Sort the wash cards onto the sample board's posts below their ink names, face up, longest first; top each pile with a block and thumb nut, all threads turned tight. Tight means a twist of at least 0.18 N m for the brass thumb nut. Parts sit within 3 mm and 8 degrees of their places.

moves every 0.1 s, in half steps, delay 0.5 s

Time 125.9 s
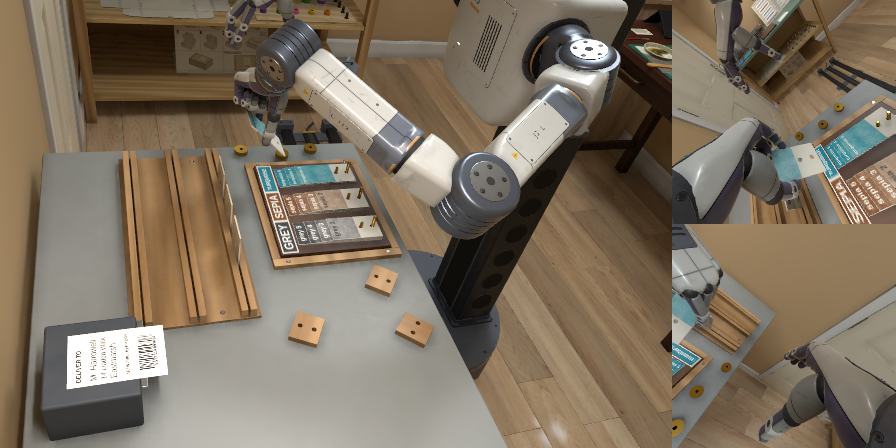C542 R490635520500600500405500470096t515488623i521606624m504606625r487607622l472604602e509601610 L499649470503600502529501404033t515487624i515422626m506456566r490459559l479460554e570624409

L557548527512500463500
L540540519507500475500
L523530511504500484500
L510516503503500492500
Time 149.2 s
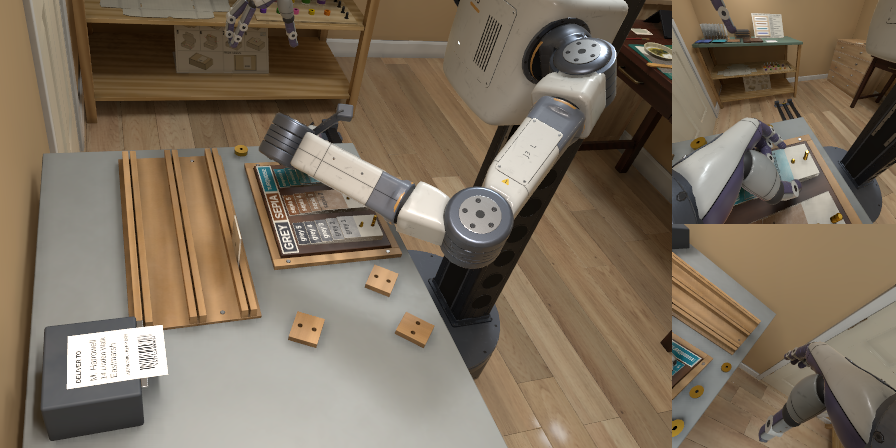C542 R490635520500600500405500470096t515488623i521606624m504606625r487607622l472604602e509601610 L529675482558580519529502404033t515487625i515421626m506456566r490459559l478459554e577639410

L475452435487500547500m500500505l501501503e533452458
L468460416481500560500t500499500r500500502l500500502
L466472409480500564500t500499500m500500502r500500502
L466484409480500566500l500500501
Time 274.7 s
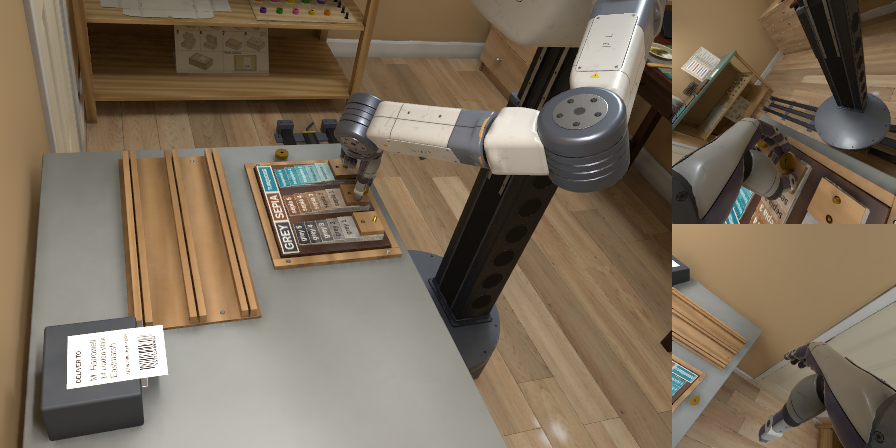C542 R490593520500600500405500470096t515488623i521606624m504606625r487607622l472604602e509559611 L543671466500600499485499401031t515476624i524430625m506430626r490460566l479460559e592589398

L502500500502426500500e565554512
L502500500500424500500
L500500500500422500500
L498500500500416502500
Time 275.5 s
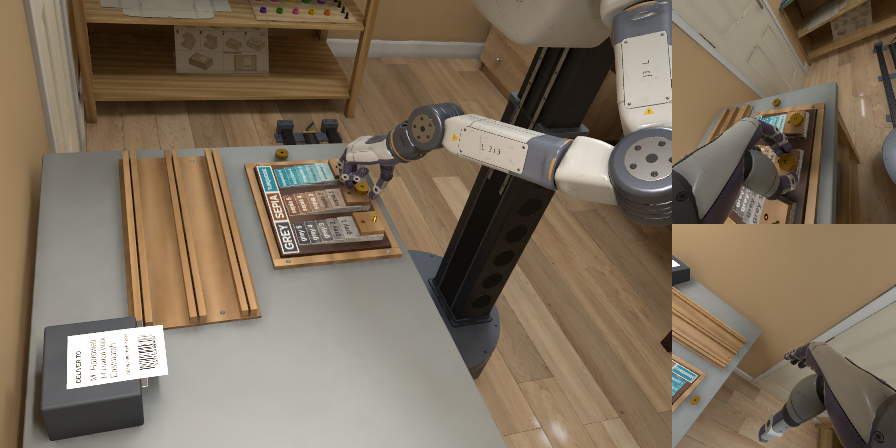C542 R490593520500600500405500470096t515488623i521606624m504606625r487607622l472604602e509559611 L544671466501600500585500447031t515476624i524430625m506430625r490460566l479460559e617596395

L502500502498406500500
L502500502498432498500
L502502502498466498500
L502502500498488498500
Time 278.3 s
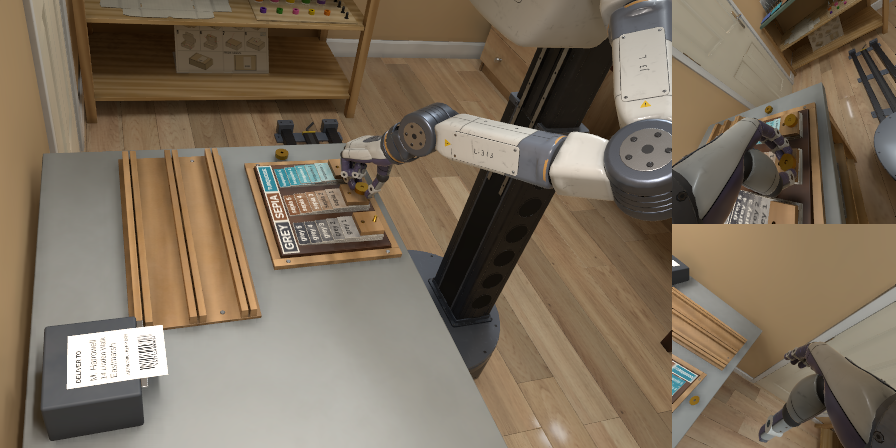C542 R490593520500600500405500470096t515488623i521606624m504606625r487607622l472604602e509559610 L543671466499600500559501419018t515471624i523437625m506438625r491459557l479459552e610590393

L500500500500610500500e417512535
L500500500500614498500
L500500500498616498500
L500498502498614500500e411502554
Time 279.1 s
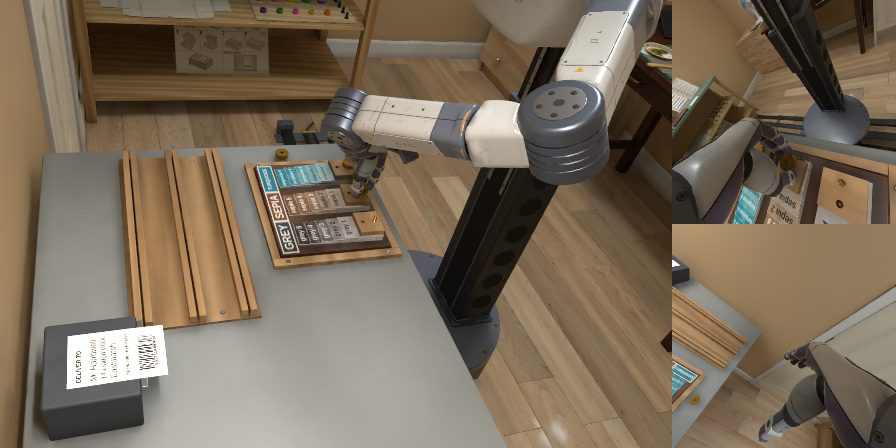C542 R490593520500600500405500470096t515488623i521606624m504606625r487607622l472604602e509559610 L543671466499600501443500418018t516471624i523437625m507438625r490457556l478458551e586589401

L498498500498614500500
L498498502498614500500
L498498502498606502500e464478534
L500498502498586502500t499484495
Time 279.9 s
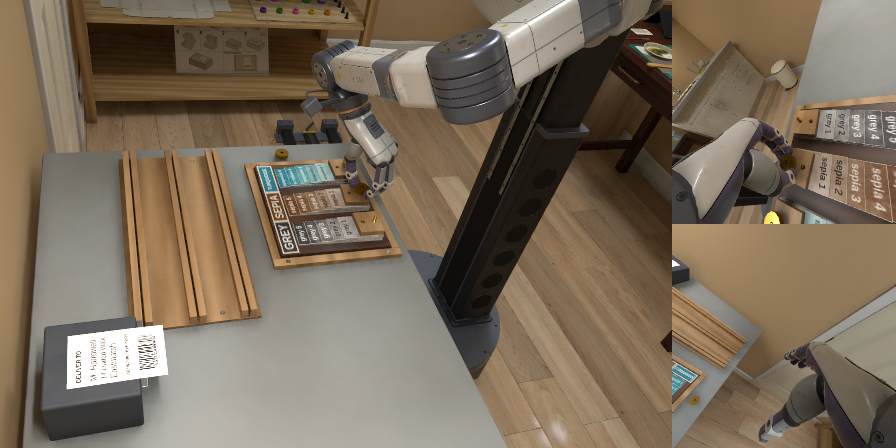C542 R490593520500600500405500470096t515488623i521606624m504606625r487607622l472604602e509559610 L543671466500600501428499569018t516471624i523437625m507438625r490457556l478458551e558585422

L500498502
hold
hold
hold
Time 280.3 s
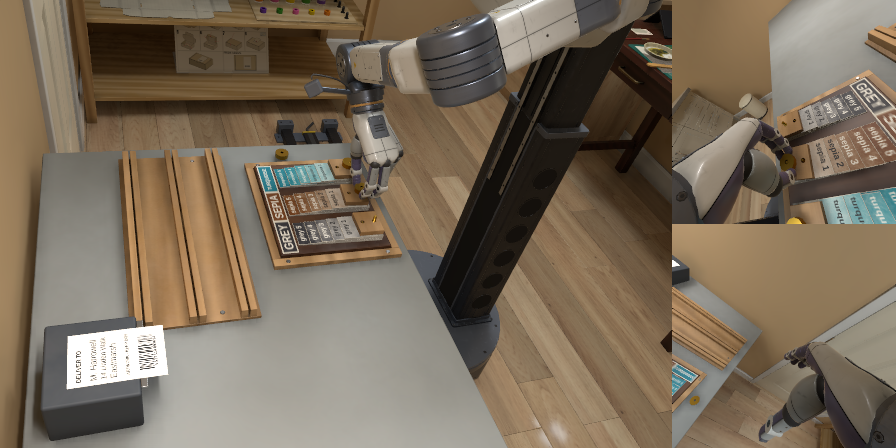C542 R490593520500600500405500470096t515488623i521606624m504606625r487607622l472604602e509559611 L543671466500600501449499586018t515471624i523437625m507438625r490457556l478458551e556583424

L500496502
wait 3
L500498500500498500500t500490498i500505499m499505498
L500498500500494500500t500498500i500501500m500501500
L500498500500478500500t500502500i500498500m500498500
L500498500500458500500t500503500i499496500m501496500
L500500500500426500500t500505499i500494499m500493499r500501501l500501501
L500500500500402500500i500496500m500494499r500501502e527520475
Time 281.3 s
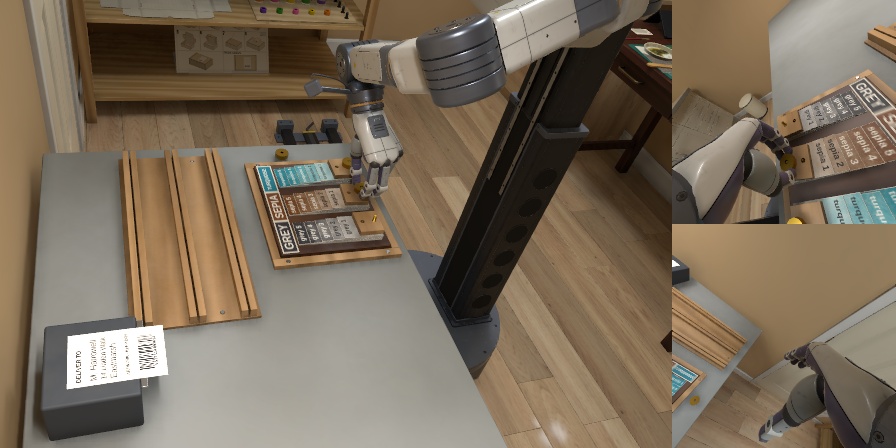C542 R490593520500600500405500470096t515488623i521606624m504606625r487607622l472604602e509559611 L543671466500600501449499586018t515471624i523437625m507438626r490457556l478458551e556583424

L500500498500390500500t500501500r500502506l501502505
L500500500500386500500m500499500r500501504l501501504
L502502500502386500500r500501506l501501506e554514454
L502502500502388500500m500501500r500501505
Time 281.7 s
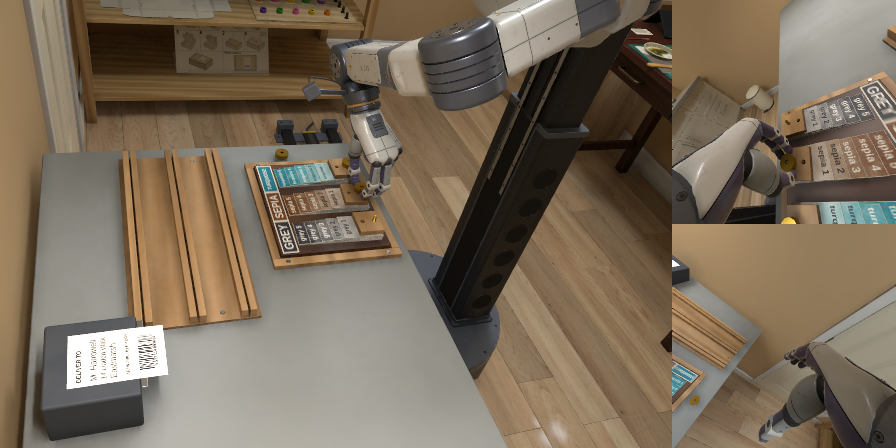C542 R490593521500600500405500470096t515488623i521606624m504606625r487607622l472604602e509559611 L543670466500600501436499577024t515474624i524435625m507435626r490457556l478458551e557584423

L500500498502386500500r500501503l501501503
L500500498502384500500r500500502l500500501e579502443
L500500498502388500500l500500501
L502500500502386500500
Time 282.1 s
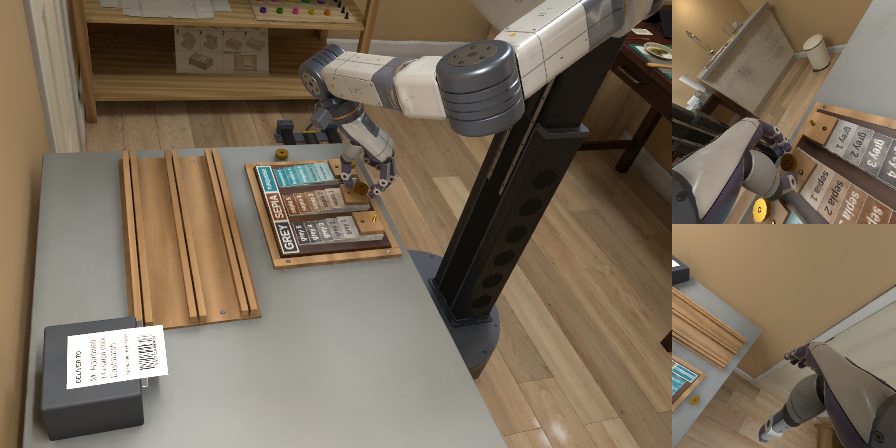C542 R490593520500600500405500470096t515488623i521606624m504606625r487607622l472604602e509559611 L543670466500600500401500511031t515476624i524430625m507429625r490459561l478460555e564589417

L502500500502386502500e594490453
L502500500500388502500
L502500500500400502500
L502500502502416502500
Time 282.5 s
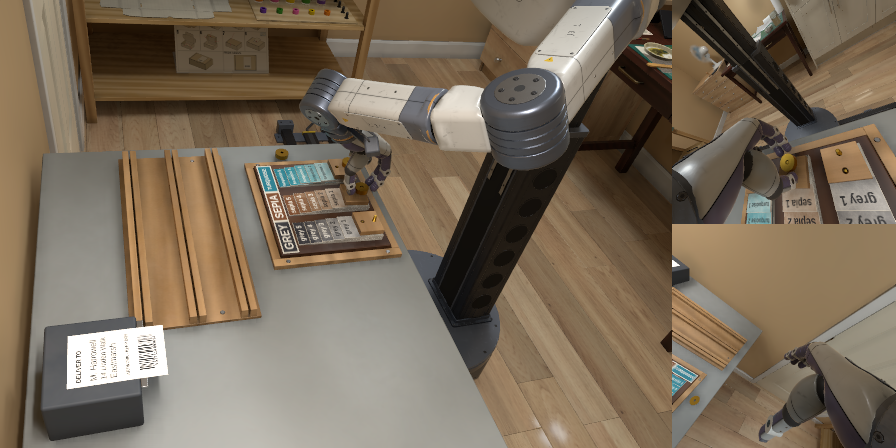C542 R490593520500600500405500470096t515488623i521606624m504606625r487607622l472604602e509559611 L543671466500600500431500428031t515476624i524431625m507430625r490460566l479461559e582590403

L502500502502424502500
L504500502502426500500e557518495
L502500504502426500500e568544504
L502500500500426500500e567556512
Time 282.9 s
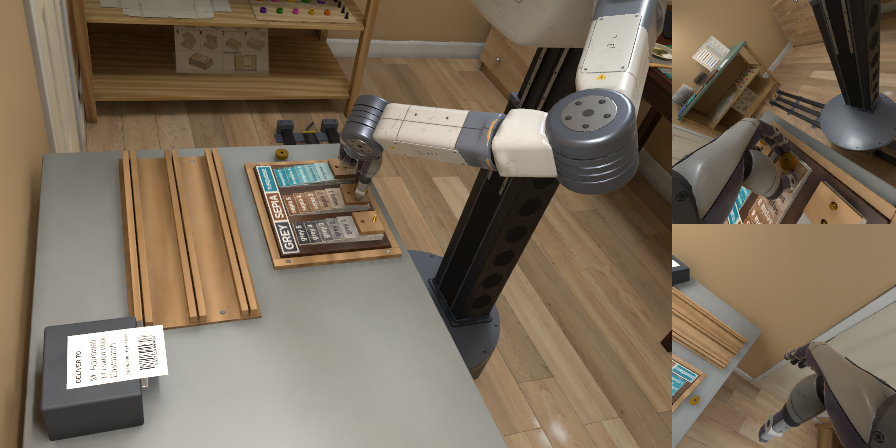C542 R490593520500600500405500470096t515488623i521606624m504606625r487607622l472604602e509559611 L543671466501600499505499400031t515476624i524431625m507430625r490460566l479461560e599588395

L502500500500422502500
L500500500498420502500
L498500502498416500500
L498500502500404500500
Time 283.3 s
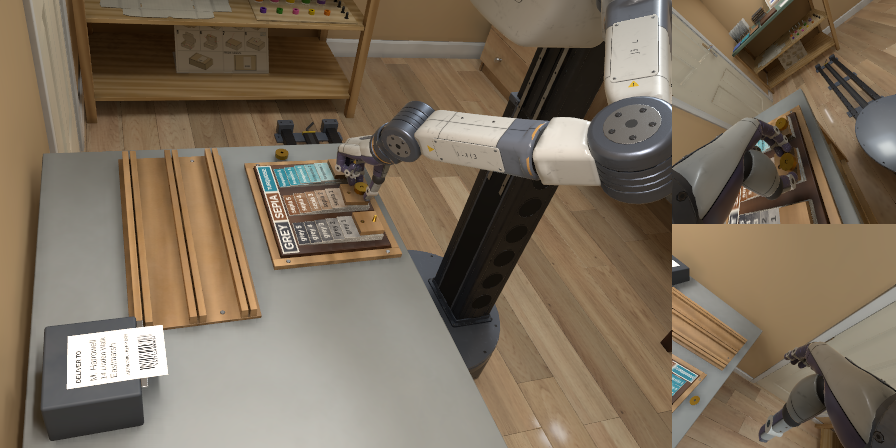C542 R490593521500600500405500470096t515488623i521606624m504606625r487607622l472604602e509559611 L543671466500600500551500414031t515476624i524431625m507430625r490460566l479461560e607588393

L498500500500390502500
L500500500498386502500e489602575
L500500500498390500500
L500500502498408498500
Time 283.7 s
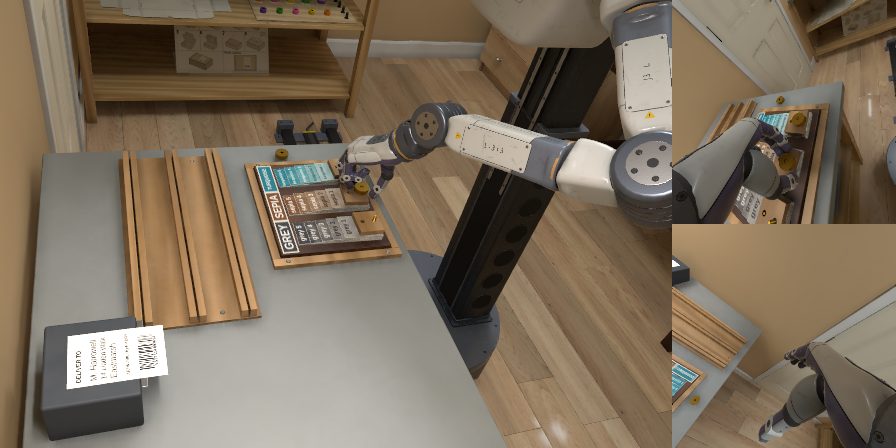C542 R490593520500600500405500470096t515488623i521606624m504606625r487607622l472604602e509559611 L544671466500600500588500453031t515476624i524431625m507430625r490460566l479461560e619599396

L502500502498432498500
L502500502498464498500
hold
hold
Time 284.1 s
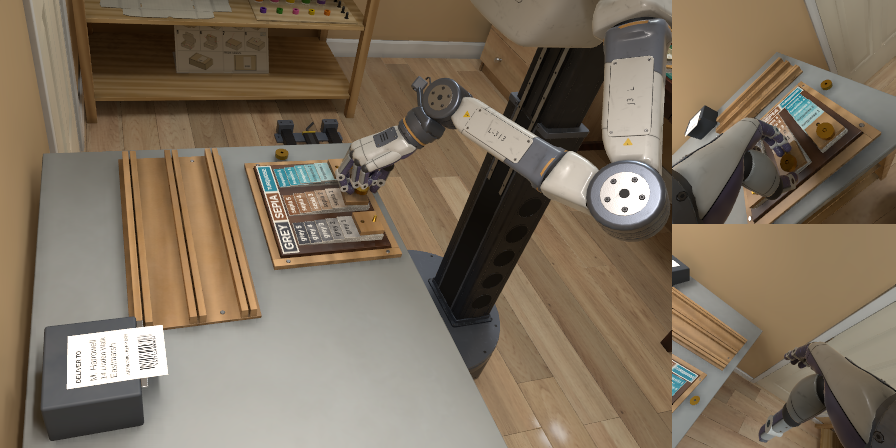C542 R490593520500600500405500470096t515488623i521606624m504606625r487607622l472604602e509559611 L543671466499600501597500525031t515476624i524431625m507430625r490460566l479461560e621617407

hold
hold
hold
L500502500
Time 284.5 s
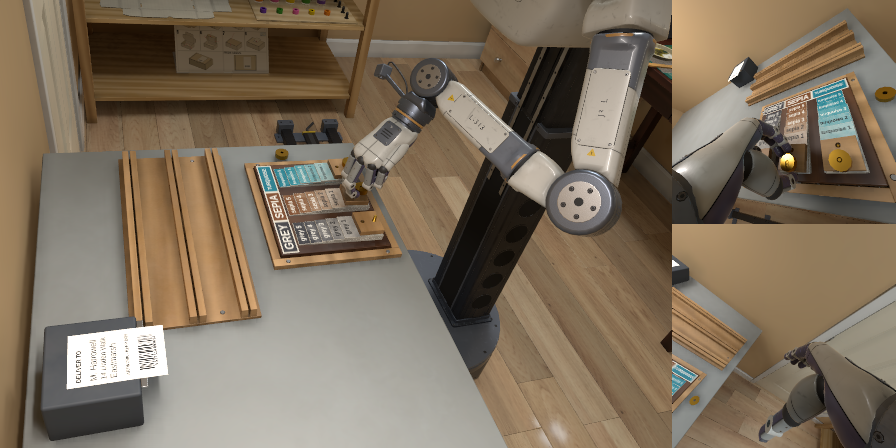C542 R490593521500600500405500470096t515488623i521606624m504606625r487607622l472604602e509559611 L543670466499600501572500569031t515476624i524431625m507430625r490460566l479461560e618630421

hold
L500502498
hold
hold
Lt500499500i500501500m500501500
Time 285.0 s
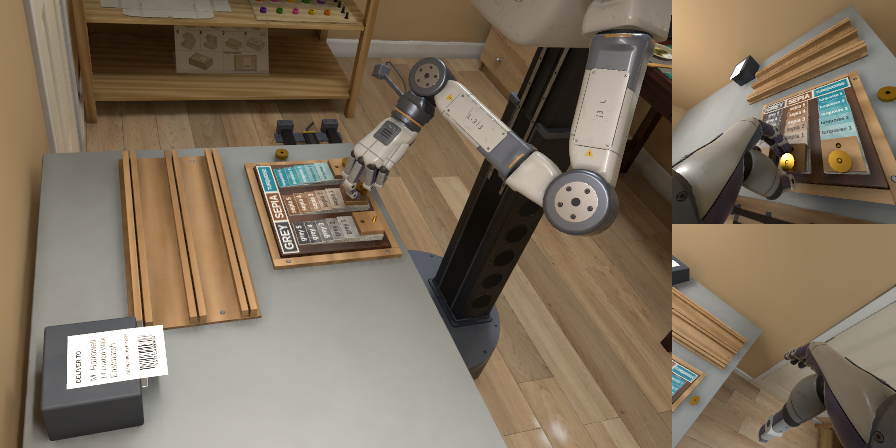C542 R490593521500600500405500470096t515488623i521606624m504606625r487607622l472604602e509559610 L543670466500600500572500569031t515476624i524431625m507430625r490460566l479461560e617630421

L500500500500502500500t500495500i500505500m500504500
L500500500500504500500i500505500m500504500
L500500500500506500500t500495500i500505500m500505500
L500500500500506500500t500501500i500505500m500504500
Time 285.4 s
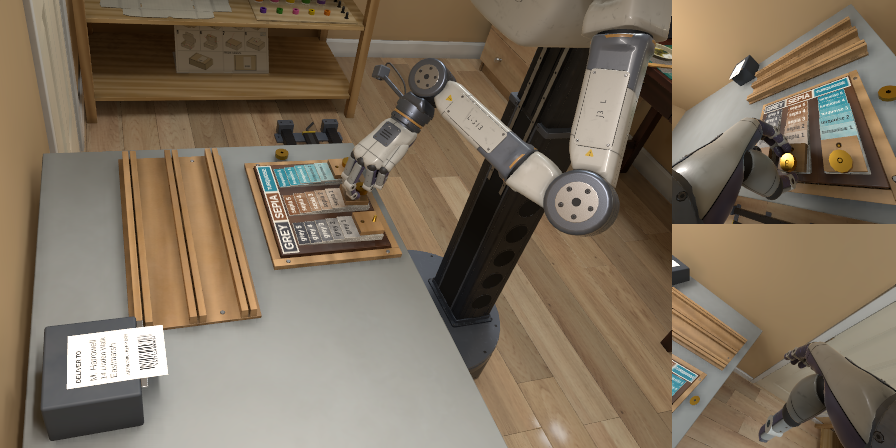C542 R490593520500600500405500470096t515488623i521606624m504606625r487607622l472604602e509559610 L543671466500600500572500569030t515476624i524431625m507431625r490460566l479461560e617630421

L500500500500506500500i500503500m500505500
L500500500500508500500t500499500m499500500
L500500502500522500500t501491499i499504499m500502499r500500499l500500499e503478476
L500500502500542500500t501485496i499507497m500505497r500500497l500500497
L500502500500572500500t501482495i499510497m500508497l501500497
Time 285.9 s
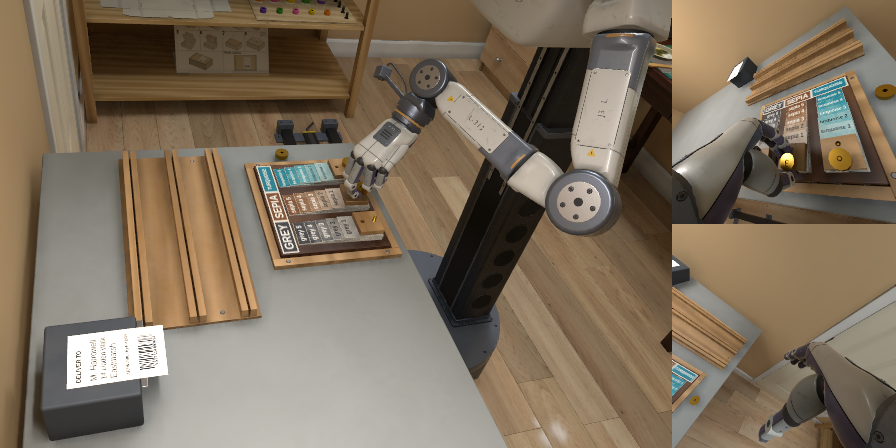C542 R490593521500600500405500470096t515488623i521606624m504606625r487607622l472604602e509559611 L543671466500600500575500567022t515473625i524436626m507435625r490460566l479461560e618629420

L500500500500598500500t501486496i499508498m500506498r500500497l501499497
L500500500502612500500t501488497i499507498m500504499r500500497l501499497e514396417
L502502500502612500500t501486496i499508497m500505498r500500497
L502502500502602500500t501484495i499509497m499506497r500500497l500500498
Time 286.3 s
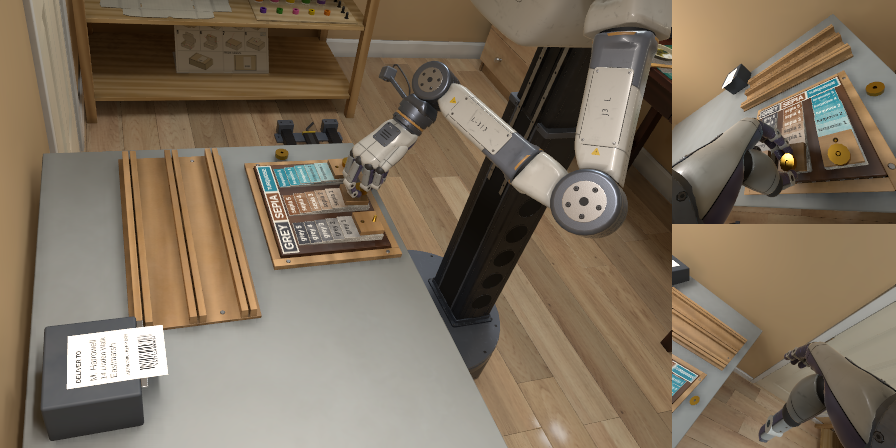C542 R490593520500600500405500470096t515488623i521606624m504606625r487607622l472604602e509559611 L543671466500600500585500553020t515472625i524437626m506437625r490460565l479461558e619625415

L502500502502590500500t501483495m499507497r500500497l500500498
L502500502502584498500l500500498
L502500500502576500500t502486496m500506498r500499498l500499498e448444482
L500500500500574500500t501489497i499507498m500504498e435442486
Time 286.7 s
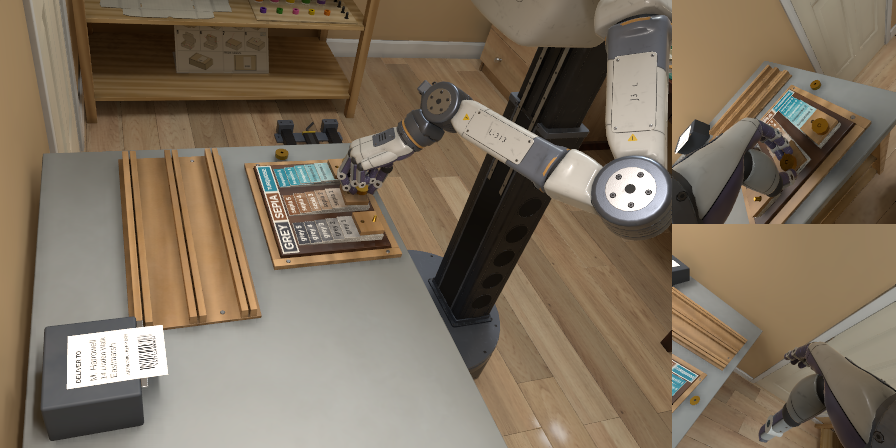C542 R490593520500600500405500470096t515488623i521606624m504606625r487607622l472604602e509559611 L543671466500600499598500481019t515471624i524437625m506438625r490460561l479460555e621606400

L500500500500574500500e428446494
L500500498500574500500t501488497i498508498m500505498r499499499l500499499
L500500498500574500500t501486496i498509497
L500500500500582498500t500484496i498511497m500506498r499499499
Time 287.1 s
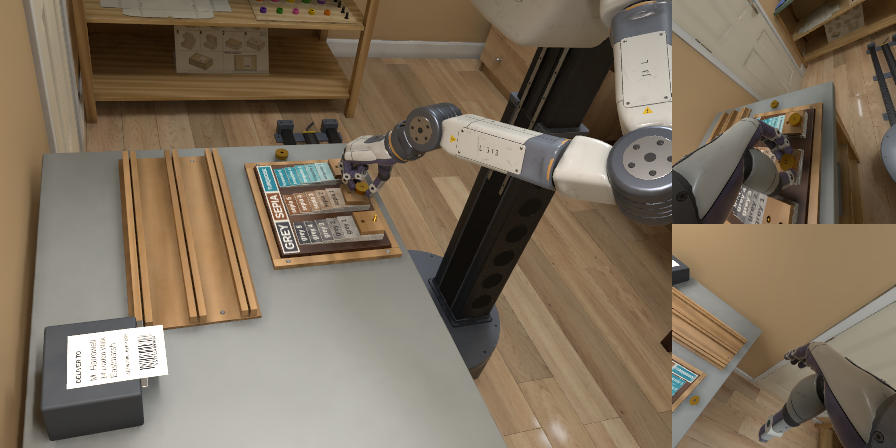C542 R490593520500600500405500470096t515488623i521606624m504606625r487607622l472604602e509559610 L543671466500600500574500433018t514471624i524437625m506438625r490460558l479460552e616596395

L500500500500596498500t500485495r500499499
L500500500500608500500m500507497e419514535
L500500500500614500500t500485495
L500500500498612500500
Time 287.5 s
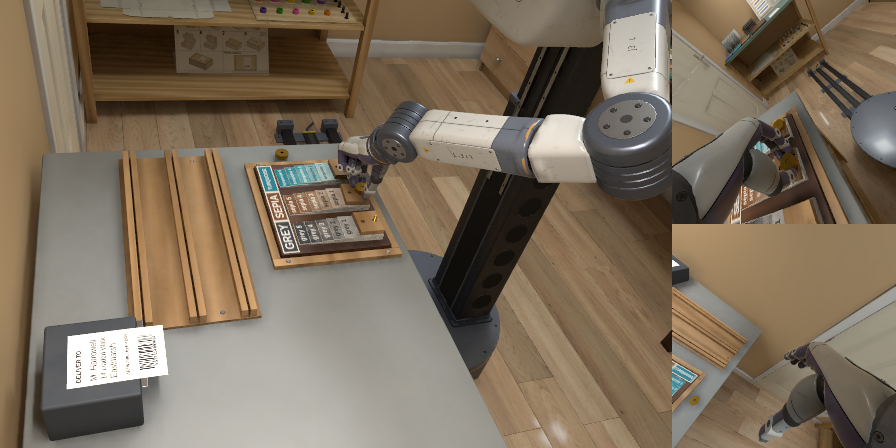C542 R490593521500600500405500470096t515488623i521606624m504606625r487607622l472604602e509559611 L543671466499600500524500403019t516471624i523436626m506438625r490458556l478458551e602586394

L500500500498612500500e411500552
L500500500498614500500
L500500500498614500500
L500500500498614500500e433490553
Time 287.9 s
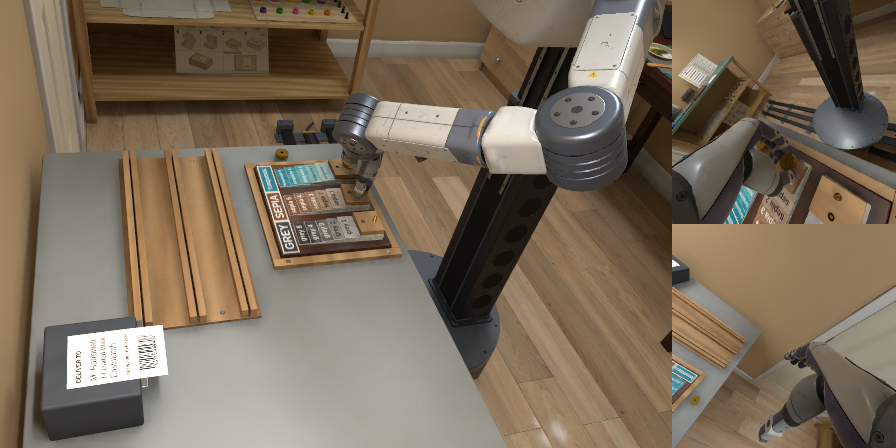C542 R490593520500600500405500470096t515488623i521606624m504606625r487607622l472604602e509559610 L543671466499600501461500408018t515470624i523436626m506438625r490457556l478458551e591589399

L500500500498612500500t500485496m500506498
L500500500500612500500t499490497i499508497m500504499r500499500e451480543
L500500500500612500500t500488497i499509497
L498500498498606502500t498486496i500511496
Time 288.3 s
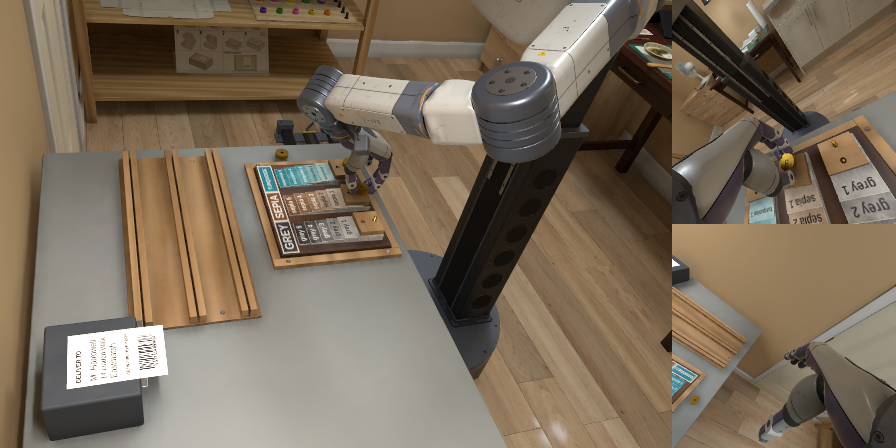C542 R490593520500600500405500470096t515488623i521606624m504606625r487607622l472604602e509559610 L543671466499600501406500465018t515471624i523437626m506438625r490457556l478458551e573589409

L495500495498588502500t501483495m500504498
L496502498500492500500
Lt502486496i501514497m500503499
Lt503487496
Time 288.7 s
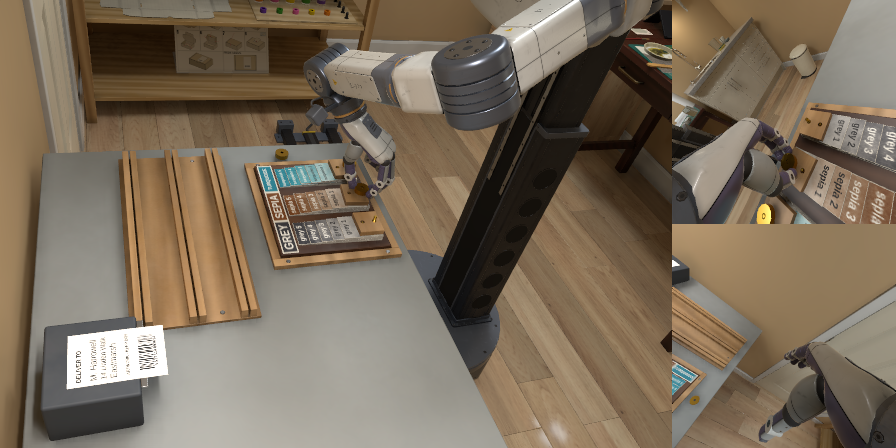C542 R490593521500600500405500470096t515488623i521606624m504606625r487607622l472604602e509559610 L544671467500600501415500553019t516471624i522434626m506439624r490457556l478458551e559586421

Lt506487496
Lt508487496
L495502495t507489497i499508498
L493502493502496502500t503495499i499504499
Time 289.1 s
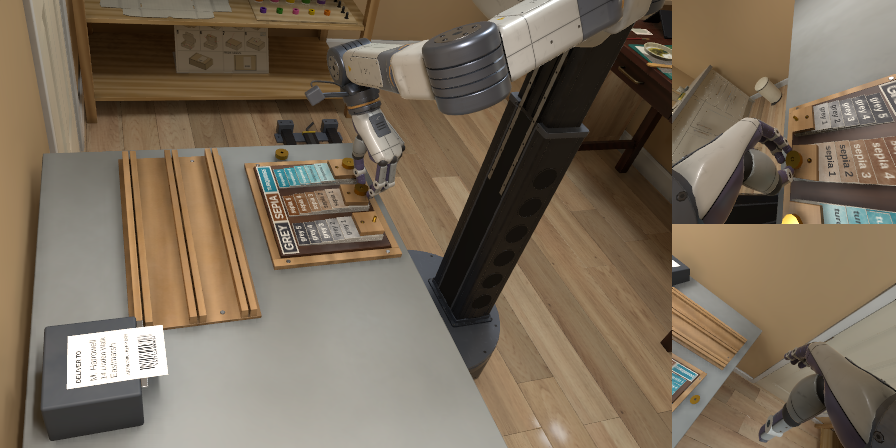C542 R490593521500600500405500470096t515488623i521606624m504606625r487607622l472604602e509559610 L545671467501600501426500567011t512466623i524437625m506443623r490457556l478458551e557585423

L489502491502492500500t499501500i500499500m500499500
L489502491500480500500t500503500i500497500m500497500
L493502493500464502500t502505500i500495500m500495500e509500489
L495502495500436502500t505509501i500493500m500489502r500502503l500501503e518504480
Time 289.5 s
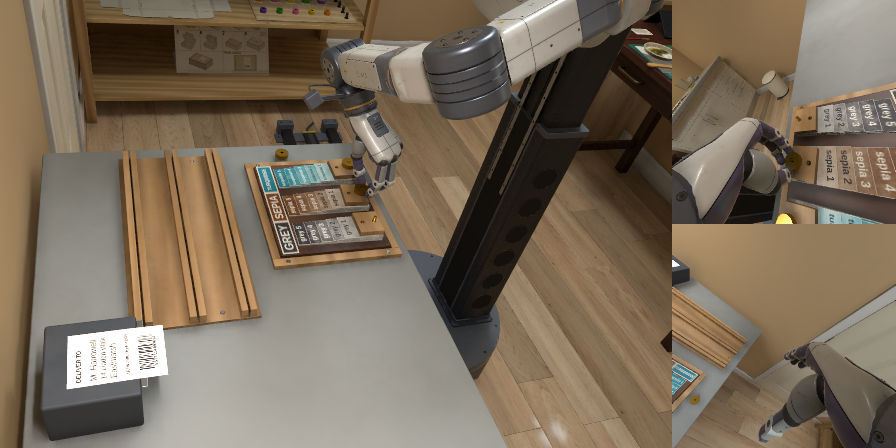C542 R490593521500600500405500470096t515488623i521606624m504606625r487607622l472604602e509559610 L545671467501600500425501566009t511465623i524437626m506445622r490457556l478458551e558586422

L495502495500408500500t508509501i500494499m501487502r500501503
L500502498500392498500t506505501i500498499m501488502r500502506l501502506
L502500498500390500500t502501500m500496501r500501504l500501503
L502500500500392500500t501499500i500501500m500501500e560508451
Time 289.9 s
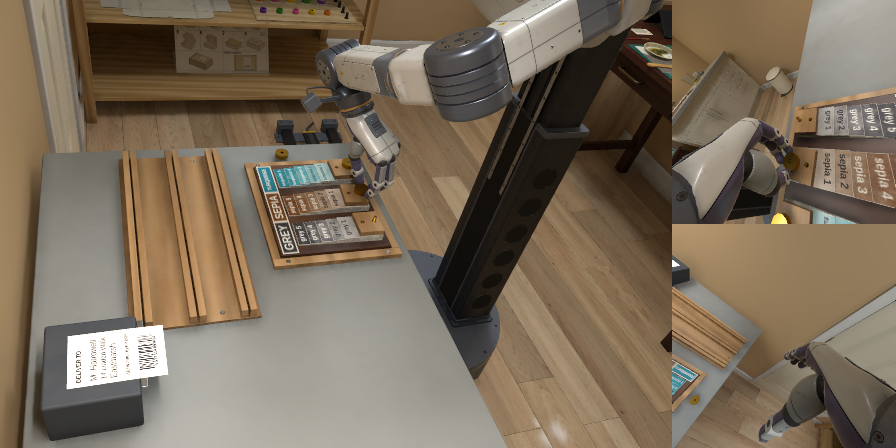C542 R490593521500600500405500470096t515488623i521606624m504606625r487607622l472604602e509559611 L544671467502600501420501560014t507468623i524435626m506443622r490457556l478458551e559586422

L500502500500392500500m500503500r500500502l500500502
L500500500500392500500
L500500500500390500500r500500502e581500447
L500500500502390500500r500500502l501500502
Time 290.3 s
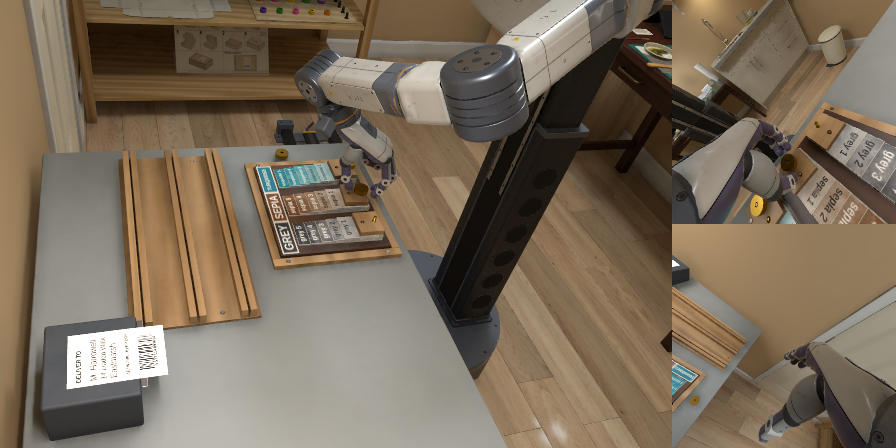C542 R490593520500600500405500470096t515488623i521606624m504606625r487607622l472604602e509559611 L543671466501600501401501490034t515477624i524429625m506428625r490459562l478460556e567590414

L500500500502390500500
L502500500500390500500e585486460
L502502500500392500500t500500501r500501501
L502500500502402500500
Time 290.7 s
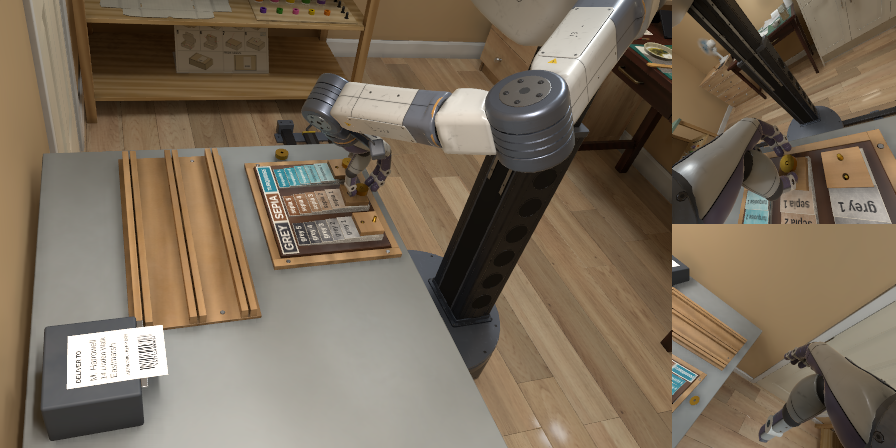C542 R490593521500600500405500470096t515488623i521606624m504606625r487607622l472604602e509559611 L543671466501600500435500424031t515476624i524430625m506431625r490459564l478460558e581590404

L502500500502418500500
L498500500502426500500m500499501e547504491
L500500502502428500500e561530499
L502500502500428500500e568552508
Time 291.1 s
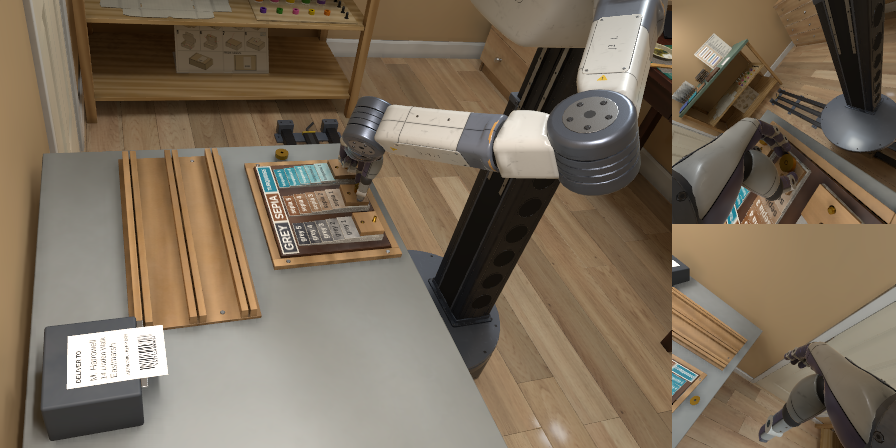C542 R490593520500600500405500470096t515488623i521606624m504606625r487607622l472604602e509559611 L543671466501600499507499400031t515476624i524430625m506431625r490459566l479460559e598588395

L502502500498428500500t501499499
L500502498498422500500
L498502498498416500500
L498502500498408500500
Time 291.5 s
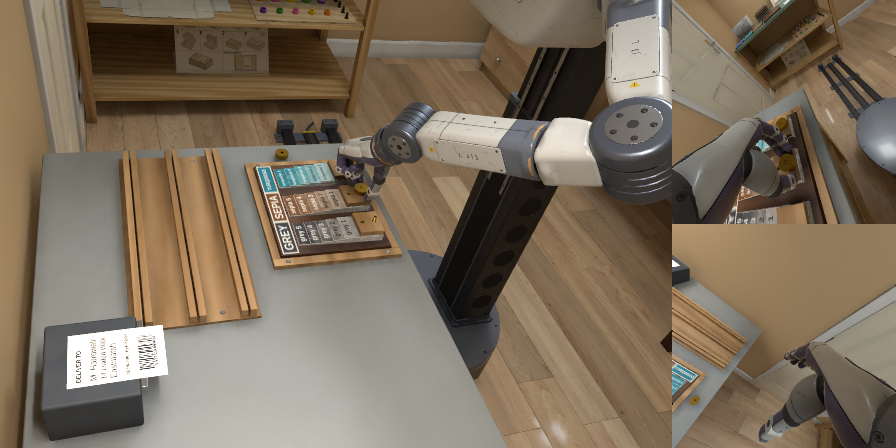C542 R490593520500600500405500470096t515488623i521606624m504606625r487607622l472604602e509559611 L543671466501600501554500416031t515477625i524430625m507430625r490460566l479460560e606587393

L498502500498400500500
L500502500498394500500m499500500
L500502500498394498500
L500502496498400498500
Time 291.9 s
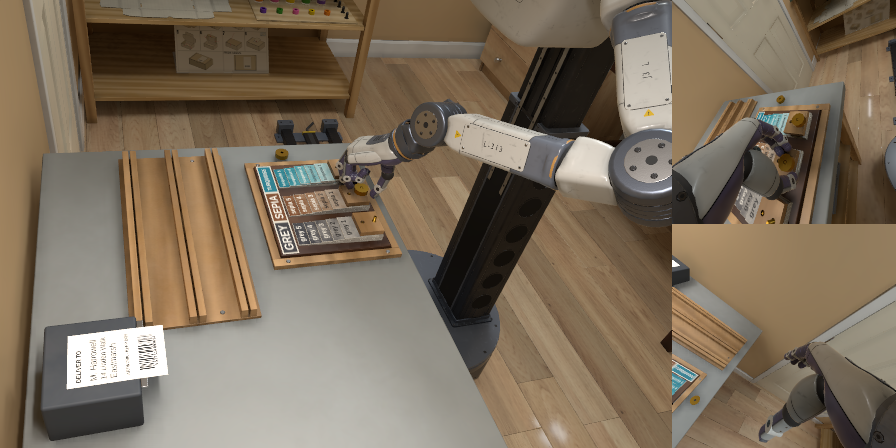C542 R490593521500600500405500470096t515488623i521606624m504606625r487607622l472604602e509559611 L544671466501600501593499462031t515476624i524430625m507430625r490460566l479460560e619600397

L502502498498422498500
L502502500498448498500
L502502502498474498500m501500500
hold
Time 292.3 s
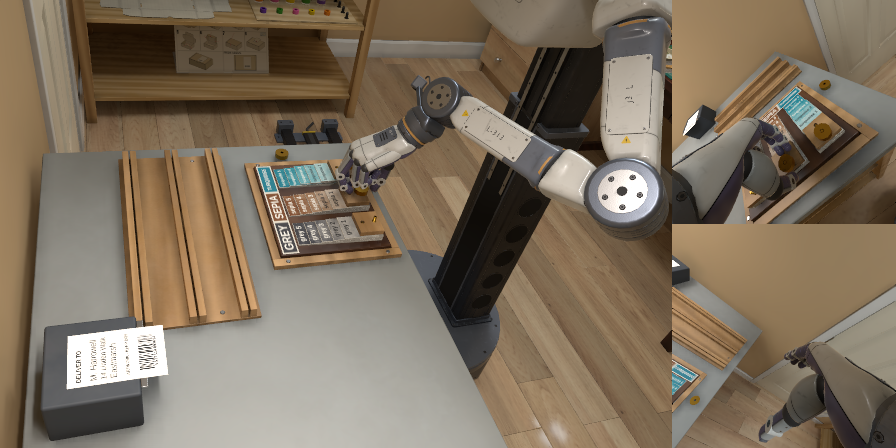C542 R490593521500600500405500470096t515488623i521606624m504606625r487607622l472604602e509559611 L543671466500600502597499526031t515476624i524430625m506429626r490460566l479460560e621613405

hold
L500502500500504500500t500496500i500504500m500505500e495494493
L500502500500506500500e495492491
L500500500500506500500i500504500m500505500e499494494
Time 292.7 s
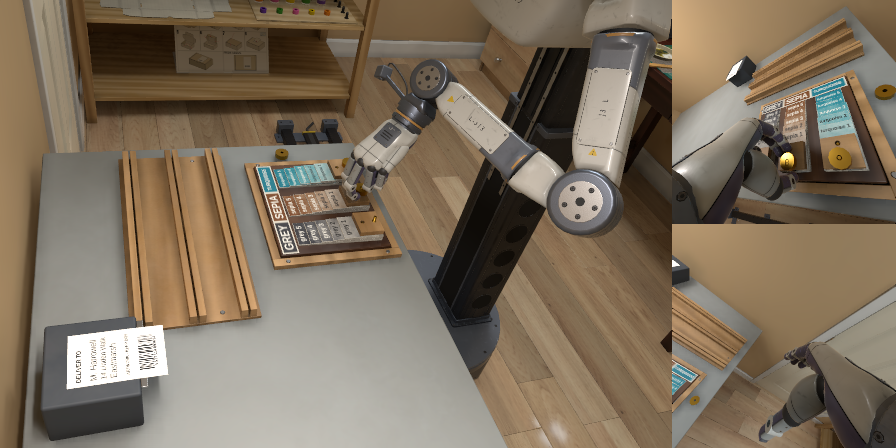C542 R490593521500600500405500470096t515488623i521606624m504606625r487607622l472604602e509559610 L544671466500600502572499569031t515476624i524430625m506430625r490460566l479460560e617629420

L500500502500506500500t500497500i500505500m500505500e502496496
Lt499497500i499500500m500501500
L500502500500508498500i500499500
L502502500500524498500t500495499i499505499m500504499
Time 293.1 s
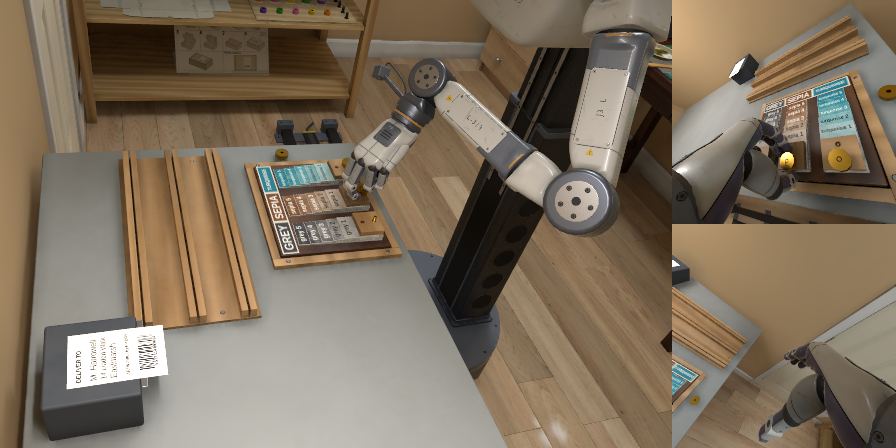C542 R490593520500600500405500470096t515488623i521606624m504606625r487607622l472604602e509559610 L544671466500600501573499569027t515474624i524432625m506432625r490460566l479460560e617629420

L500502500500542500500t502482494i499513497m500511496r500500498l500500498
L500502502502572500500t503470488i498519494m499517493r500500497
L500502502502600500500t503467485i497519493m499517491r500500497l501500497e523410420
L502502502502612500500t504466485m499518492r500500497
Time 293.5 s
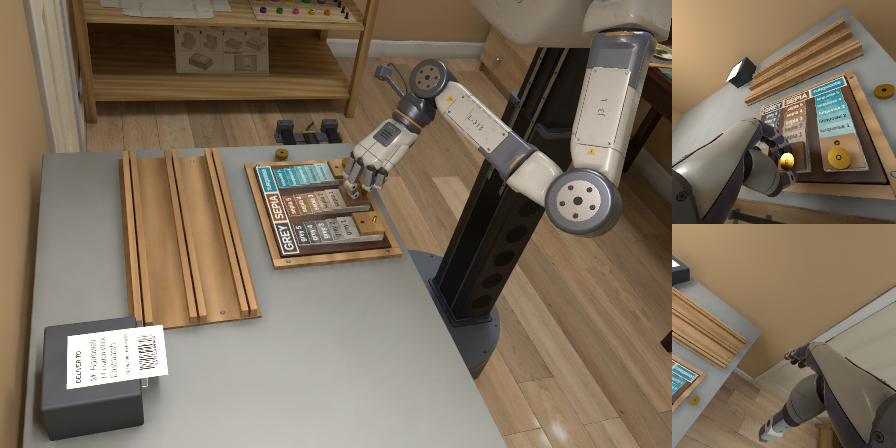C542 R490593520500600500405500470096t515488623i521606624m504606625r487607622l472604602e509559610 L543671466501600501576499565022t515471624i524433625m506435625r490460566l479460560e617628418

L502502502504612500500m500517492r500500497l501500498
L502502502504602500500t503467485r500500497l500500498
L502502502504590500500r500500497l500500498
L502502502502582500500
